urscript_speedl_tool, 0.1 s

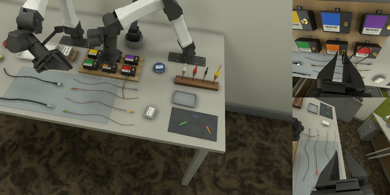R -273 712 638, 69 51 -52, -17 -58 -79, 24. L -126 865 812, -10 99 -9, 94 7 -33, 20. Camera 928, 3 82 58, 100 -4 0

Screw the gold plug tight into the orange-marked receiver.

speedl(in_tool([0.000, 0.000, 0.000, 0.00, 0.00, 0.00]), a=5) # right
rq_move(174) # right
speedl(in_tool([0.000, 0.011, 0.047, -0.26, 0.10, -1.76]), a=5) # left
rq_move(187) # left
